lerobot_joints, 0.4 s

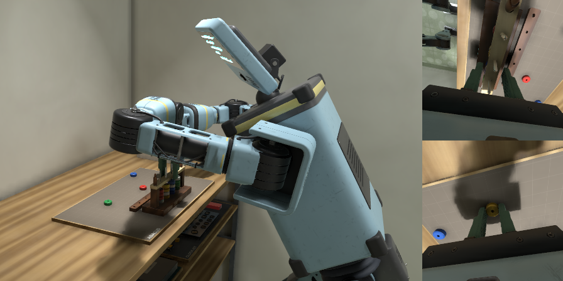R joints 116 39 -89 99 85 -88 -30, 533 -191 29, 0 0 -100, -100 1 0, 24. L joints 130 14 -93 103 98 -87 -2, 442 -2 109, 0 -1 -100, 100 -1 0, 38. Torso joints 346. Base. Camera -96 1140 573, 32 -91 -26, -94 -34 5
{"right_j1.pos": 115.8, "right_j2.pos": 39.3, "right_j3.pos": -89.2, "right_j4.pos": 98.5, "right_j5.pos": 85.3, "right_j6.pos": -87.9, "right_j7.pos": -30.3, "right_grip.pos": 22, "left_j1.pos": 130.4, "left_j2.pos": 14.3, "left_j3.pos": -93.1, "left_j4.pos": 102.7, "left_j5.pos": 98.3, "left_j6.pos": -86.9, "left_j7.pos": -2.4, "left_grip.pos": 34, "t1.pos": 345.8, "forward.pos": 0.0, "left.pos": 0.0, "turn_left.pos": 0.0}

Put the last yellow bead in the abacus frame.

{"right_j1.pos": 119.0, "right_j2.pos": 38.8, "right_j3.pos": -87.4, "right_j4.pos": 100.4, "right_j5.pos": 88.3, "right_j6.pos": -91.5, "right_j7.pos": -28.1, "right_grip.pos": 0, "left_j1.pos": 134.9, "left_j2.pos": 15.0, "left_j3.pos": -90.6, "left_j4.pos": 100.1, "left_j5.pos": 103.2, "left_j6.pos": -90.1, "left_j7.pos": -5.3, "left_grip.pos": 34, "t1.pos": 344.5, "forward.pos": 0.0, "left.pos": -0.2, "turn_left.pos": 0.0}
